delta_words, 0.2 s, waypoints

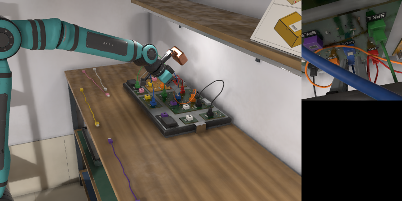R 107 539 1303, 60 76 23, -36 0 93, 13. Base. Camera 616, 0 41 91, 100 1 0

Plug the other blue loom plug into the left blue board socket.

R right 3 down 5 away 1 tipnear 2 tipleft 6 close 10 B500500500
